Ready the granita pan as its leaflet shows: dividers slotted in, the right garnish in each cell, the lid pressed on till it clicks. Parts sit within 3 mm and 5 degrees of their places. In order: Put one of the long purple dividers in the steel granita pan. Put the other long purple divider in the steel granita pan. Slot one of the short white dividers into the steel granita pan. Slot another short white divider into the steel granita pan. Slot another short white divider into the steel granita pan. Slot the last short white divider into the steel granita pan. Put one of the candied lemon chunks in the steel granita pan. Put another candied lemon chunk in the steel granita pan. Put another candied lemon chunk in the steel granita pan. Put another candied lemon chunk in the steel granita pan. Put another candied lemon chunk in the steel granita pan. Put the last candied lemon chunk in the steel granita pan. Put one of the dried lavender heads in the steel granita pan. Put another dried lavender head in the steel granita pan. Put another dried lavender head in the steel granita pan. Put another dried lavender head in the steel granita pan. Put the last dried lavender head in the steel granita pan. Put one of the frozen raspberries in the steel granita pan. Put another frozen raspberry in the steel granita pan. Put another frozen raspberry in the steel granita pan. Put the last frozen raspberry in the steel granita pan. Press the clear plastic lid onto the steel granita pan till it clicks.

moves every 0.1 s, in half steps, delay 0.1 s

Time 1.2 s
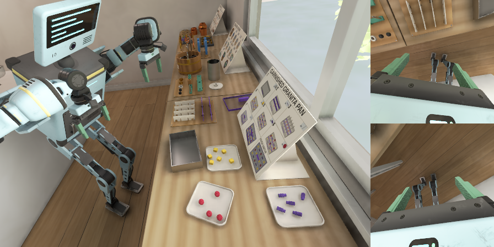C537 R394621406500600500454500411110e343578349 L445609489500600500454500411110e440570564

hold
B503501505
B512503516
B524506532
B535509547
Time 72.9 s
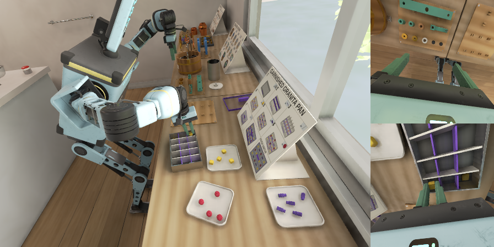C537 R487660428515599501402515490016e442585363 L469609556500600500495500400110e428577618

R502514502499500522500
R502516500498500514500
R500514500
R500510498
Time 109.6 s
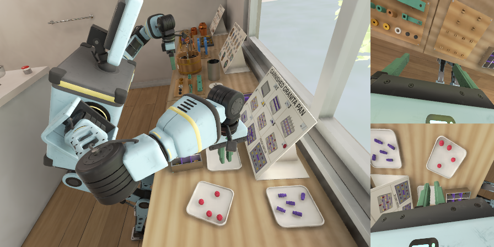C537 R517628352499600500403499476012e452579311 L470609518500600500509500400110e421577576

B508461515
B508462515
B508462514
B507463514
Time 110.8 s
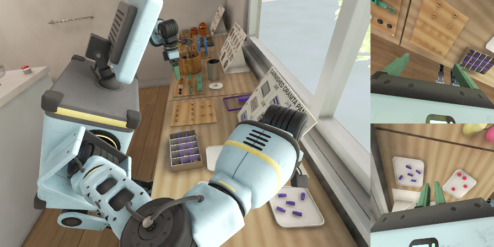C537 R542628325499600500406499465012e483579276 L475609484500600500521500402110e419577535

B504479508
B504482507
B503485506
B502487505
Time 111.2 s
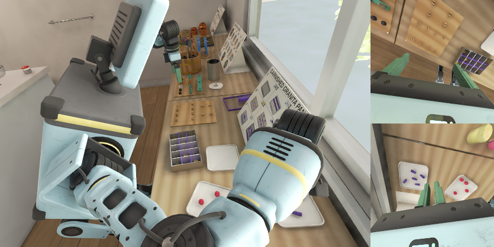C537 R547628321499600500407499463012e490579269 L476609477500600500523500403110e420577526

B502490503
B502493502
B501496501
hold
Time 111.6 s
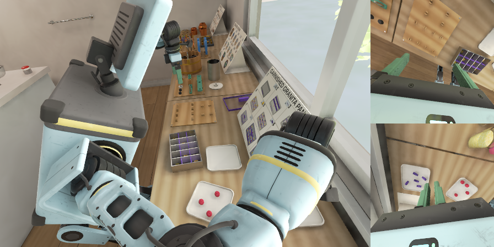C537 R550628318499600500408499462012e493579266 L477609474500600500524500403110e420577522

hold
hold
hold
hold
E495505
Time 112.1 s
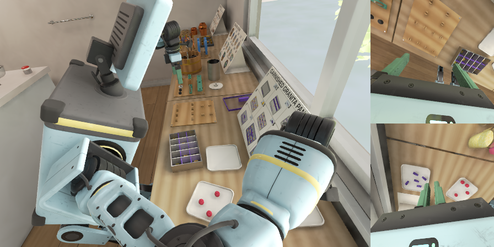C537 R549628318499600500408499462012e493579266 L477609475500600500524500403110e420577522

E477523
E454546
E441558
E450549
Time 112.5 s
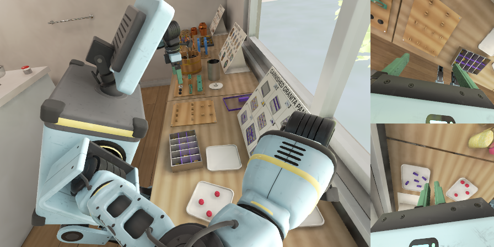C537 R549628318499600500408499462012e493579266 L477609474500600500524500403110e420577522

hold
hold
hold
hold
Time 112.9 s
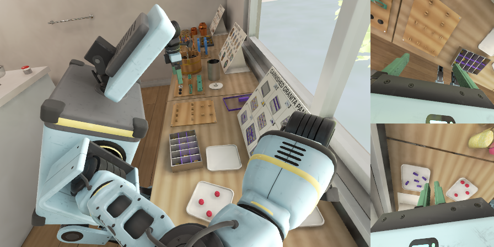C537 R549628318499600500408499462012e493579266 L477609474500600500524500403110e420577522

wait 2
R500502502500498500500
R504508509500490500500
R509518516500482500509
R514526523500474500500
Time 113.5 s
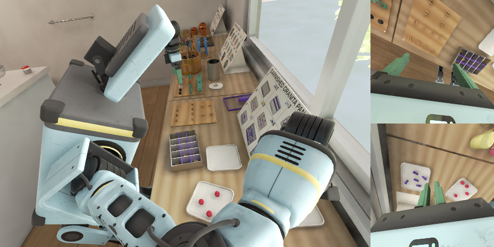C537 R550629319499600500410499457013e494579266 L477609474500600500524500403110e420577522

R515532527500468500500
R515532529500466498500
R517534529502464498500
R517540528500466500500
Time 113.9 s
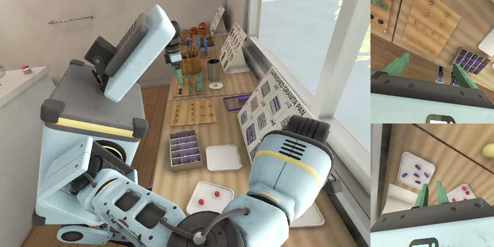C537 R554636325500600500423500437021e498581271 L477609474500600500524500403110e420577522

R515550527500468500500
R512566523500474498500e519520520
R509576516500480498500e516524515
R504568509e509522508
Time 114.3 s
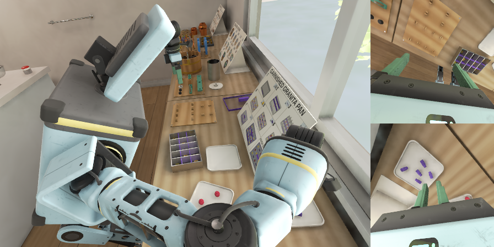C537 R557648331500600500439500421021e503585275 L477609475500600500524500403110e420577522

R501550504502496500500
R500526502
hold
hold
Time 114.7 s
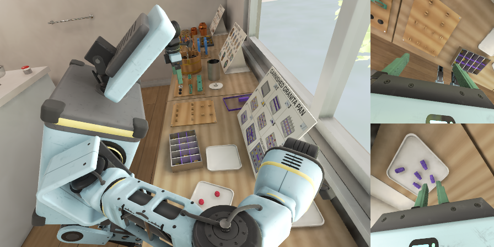C537 R557657332500600500442500419021e504589277 L477609474500600500524500403110e420577522

hold
R498520498498498500500
R498540498498496500500
R500546500500496500500
R502538500
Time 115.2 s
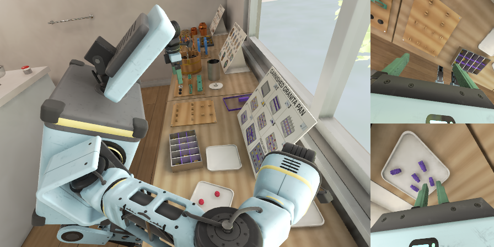C537 R557663331500600500443500418021e505591277 L477609474500600500524500403110e420577522

R500524500
hold
hold
hold
R500500500500500500497
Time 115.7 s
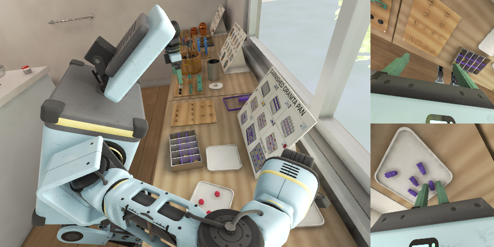C537 R557667331500600500443500418021e505593277 L477609474500600500524500403110e420577522

hold
R500500500500500500497
hold
R500500500500500500497
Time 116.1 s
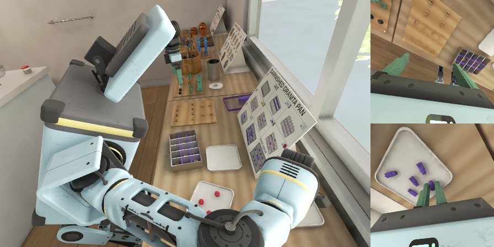C537 R557667331500600500443500418015e505593277 L477609474500600500524500403110e420577522

hold
R500500500500500500497
hold
R500482500
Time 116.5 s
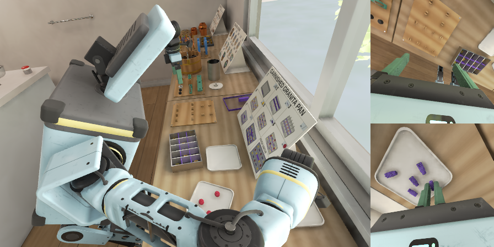C537 R557667331500600500443500418011e505593277 L477609474500600500524500403110e420577522

R500452500
R490434508500502500500e492468497 Le500500500
R476438522500506500500
R458456539500514500500
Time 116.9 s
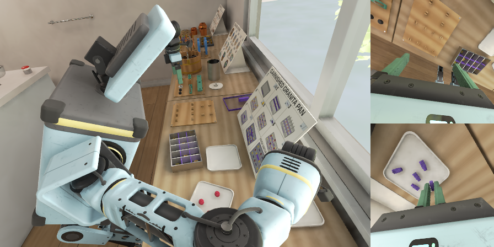C537 R556659332500600500443500418011e504589277 L477609474500600500524500403110e420577522

R439478556500520500500
R429492566500522500500
R426498570500522502500e512486524
R426500570500522502500e515484531
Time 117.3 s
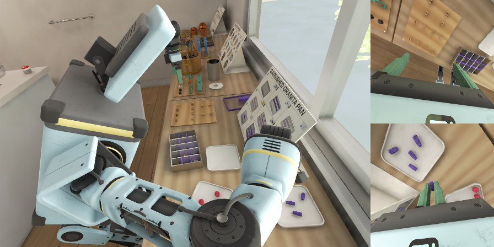C537 R544652344501600500432500426011e505585278 L477609474500600500524500403110e420577522

R425500568500524502500e516486535
R425498568500524500500e517484542
R427498568502524500500e518486548
R426498570502524502500e519486554
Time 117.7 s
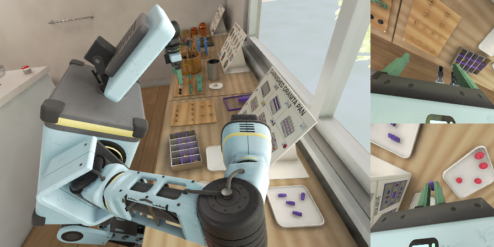C537 R528652359500600499421500439011e508582286 L477609474500600500524500403110e420577522

R425500568500524502500e519486562
R427500568500522500500e517482566
R426498570502522500500
R427498568500524502500
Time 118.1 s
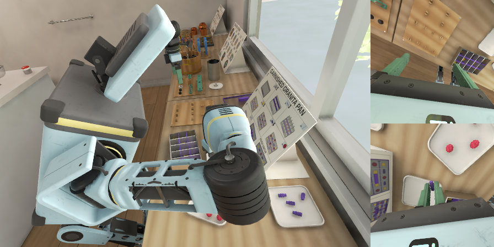C537 R512652375500600499411500454011e512578300 L477609474500600500524500403110e420577522

R427500568500524502500
R427500568500524500500
R425498568500524500500e498486591
R427500568502522500500e489482594
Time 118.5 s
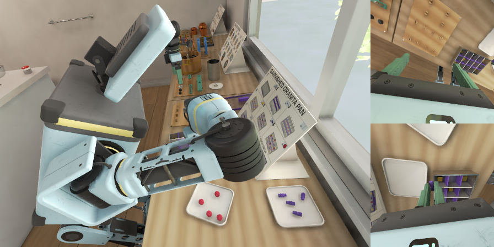C537 R496652390500600499404500471011e515576319 L477609474500600500524500403110e420577522

R429502567502522500500
R443506555500518502500
R461514538500512502500
R478516518502508500500
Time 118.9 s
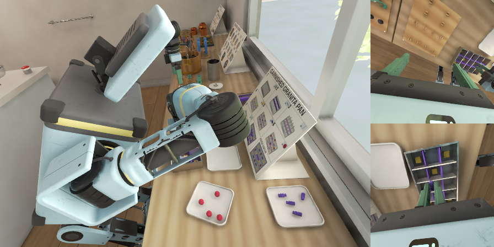C537 R481652405500600499401500487011e512573338 L477609475500600500524500403110e420577522

hold
R500502500500500500500
hold
hold
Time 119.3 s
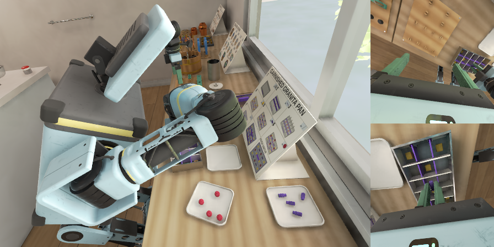C537 R479654407500600500401500490011e512574342 L477609474500600500524500403110e420577522

R503508505
R506514509
R505516507
R502516502
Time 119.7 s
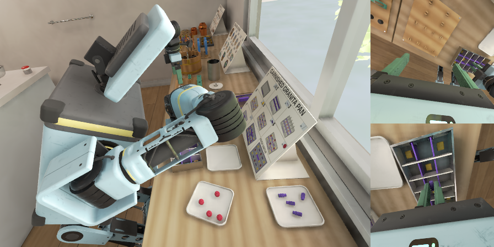C537 R479656408500600500401500490011e512576343 L477609474500600500524500403110e420577522

R498522500
R498528500
R500532500
R502534500
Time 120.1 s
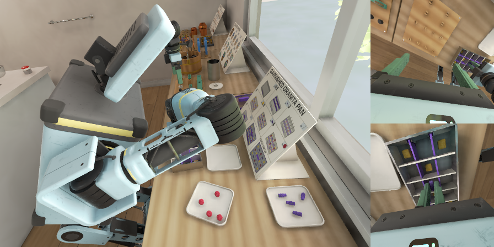C537 R479661408500600500401500490011e512579344 L477609474500600500524500403110e420577522

R500526500
R500516500
hold
hold
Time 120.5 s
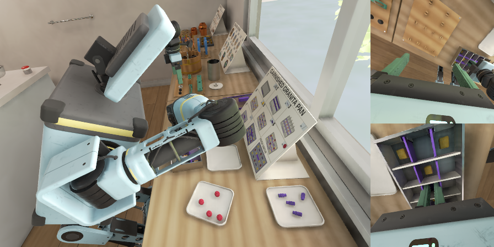C537 R479667408500600500401500490011e513582345 L477609474500600500524500403110e420577522

hold
R500500500500500500503
hold
hold
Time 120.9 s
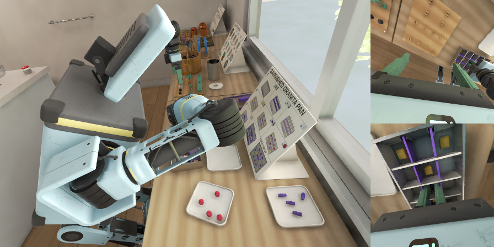C537 R480667408500600500401500490014e513582345 L477609474500600500524500403110e420577522

hold
R500490500
R500474500
R500460500e496470491
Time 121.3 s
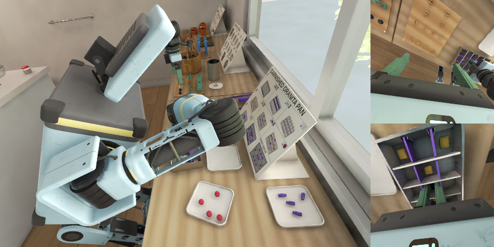C537 R479665408500600500401500490014e513582345 L477609474500600500524500403110e420577522

R500452500
R508454491500508498500
R521466473500526500500
R536480456500542500507
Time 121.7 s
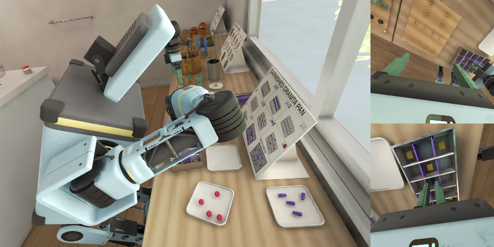C537 R481655407501600500400501495014e512575342 L477609475500600500524500403110e420577522

R544492445500552500500
R552498438500560500500
R559500431498566500500e503490417
R564500426498570500500e498490412
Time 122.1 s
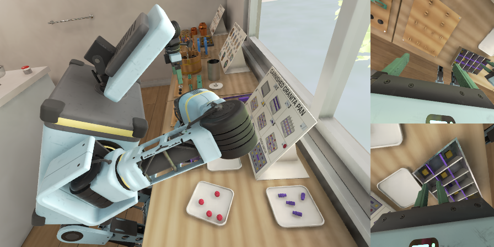C537 R491654394500600500407500536021e513573327 L477609474500600500524500403110e420577522

R566500425500572500500e492492409
R569502423500572500500e490500409
R570502425500568500500e485500416
R570500429500564500500
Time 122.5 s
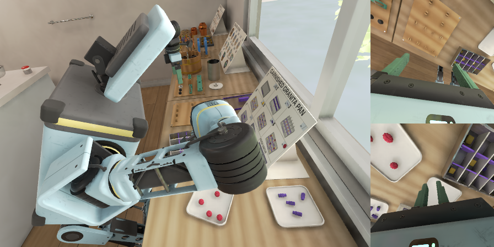C537 R506654377500600500439500580021e512572307 L477609474500600500524500403110e420577522

R567500433498558500500
R571500433498554500500
R575502432500554500500
R579502433500550500500e486532445
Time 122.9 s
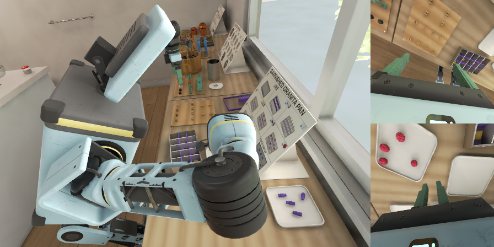C537 R521654361500600500480500598021e508573291 L477609475500600500524500403110e420577522

R581502433498546500500
R583502436498544500500
R584500440500540500500
R586500440500534500500
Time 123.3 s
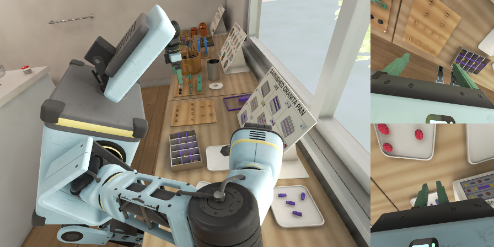C537 R539654346499600500515500599021e505579281 L477609474500600500524500403110e420577522

R590500441500528498500
R591502445500522498500
R592502450498518500500
R578508459498512500500
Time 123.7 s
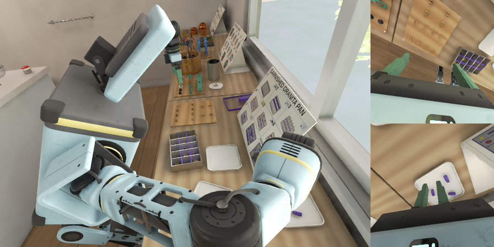C537 R558654333500600501535500594021e505582279 L477609474500600500524500403110e420577522

R554520473500508498500e515510521
R527520485500504498500
R511508496
R502502500
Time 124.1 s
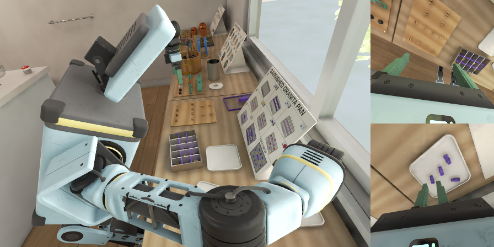C537 R568657328500600501540500591021e507585283 L477609474500600500524500403110e420577522

hold
hold
R500520500
R498540500
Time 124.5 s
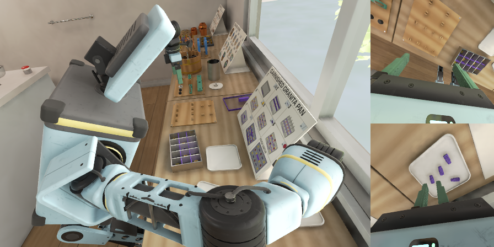C537 R568658328500600500540500592021e507585283 L477609474500600500524500403110e420577522

R498548500
R500540500
R500522500
hold
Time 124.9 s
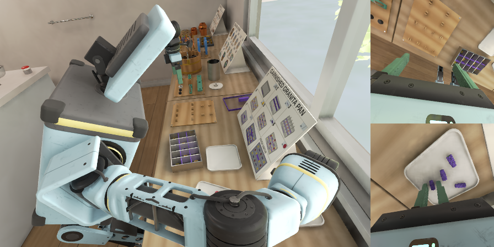C537 R568667328500600500540500592021e508589284 L477609474500600500524500403110e420577522

hold
R500500500
R500500500500500500497
hold
R500500500500500500497
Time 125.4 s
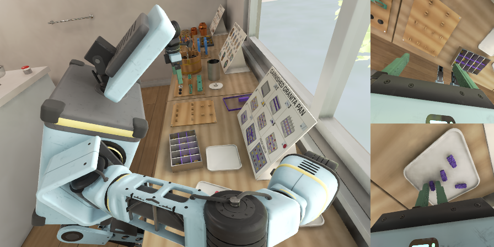C537 R568667328500600500540500592018e509589284 L477609474500600500524500403110e420577522

hold
R500500500500500500497
hold
R500500500500500500497
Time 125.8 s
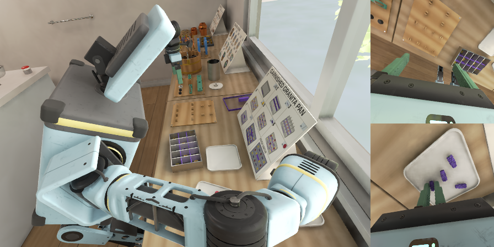C537 R568667328500600500540500592012e509589284 L477609474500600500524500403110e420577522

hold
R500496500
R500468500
R498440502
R480434509498490500500
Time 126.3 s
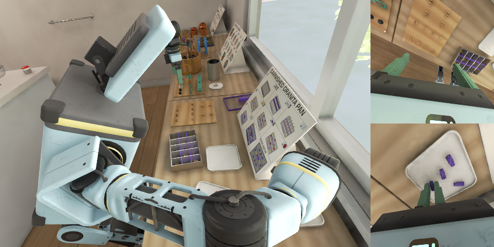C537 R568663328500600500540500592011e508588284 L477609474500600500524500403110e420577522

R458444519498478500500
R435466531500468500500
R420486540500460500500e483478481
R411498545500454502500
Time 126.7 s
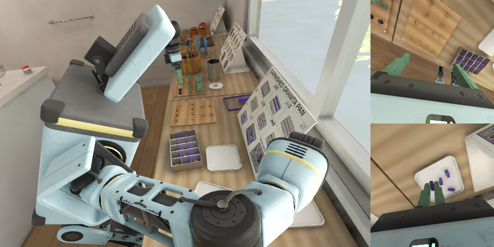C537 R557653333501600500522500597011e505582280 L477609474500600500524500403110e420577522

R406500550500450502500
R405500552500450502500
R409500555500450500500
R410500557500452500500
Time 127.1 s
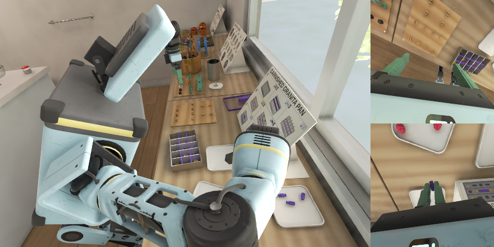C537 R537652344501600499485501599011e503580278 L477609474500600500524500403110e420577522

R414500558502454502500e511484528
R418500560502454502500
R417500564500452500500
R419500569500452500500
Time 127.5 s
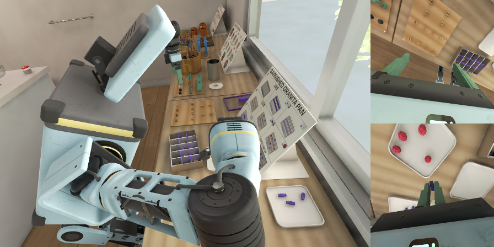C537 R519652358501600500451501587011e505577283 L477609474500600500524500403110e420577522

R420500571500452502500
R424500572500454502500e524488582
R428502572500456502500e521488587
R432502575502456500500e516494592
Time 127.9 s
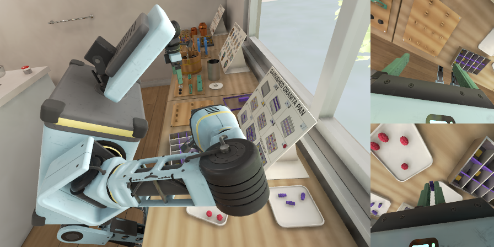C537 R502652374501600499423501564011e511574299 L477609474500600500524500403110e420577522

R431500579502456500500e511496599
R431498581500454500500e505498607
R432500583500454502500e499500606
R436500586500456502500
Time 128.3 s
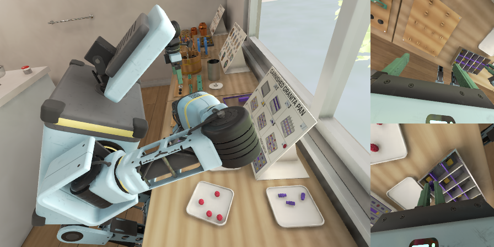C537 R485653394500600499404501530011e513573328 L477609474500600500524500403110e420577522

R438500586502458500500
R440502585502458500500
R445504578500460500500
R459514556500472500500
